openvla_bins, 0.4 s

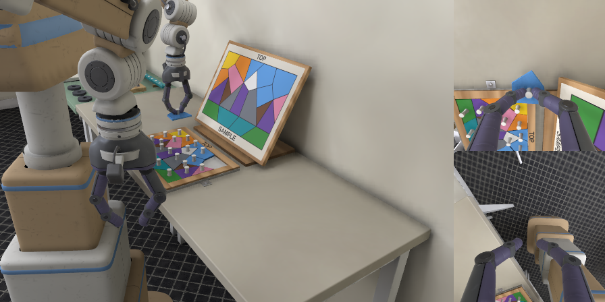R -150 105 610, -2 89 46, -100 2 -8, 23, tips 0 -20 146, 0 20 146. L -160 -135 1274, -2 89 45, 82 -24 51, 6, tips 0 11 146, 0 -12 146. Base. Camera 528, 2 -89 -45

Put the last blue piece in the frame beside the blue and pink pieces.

128 128 128 128 128 128 47 128 128 128 128 128 128 145 143 97 129 77 102 0 128 128 128 128 128 128 128 128 128
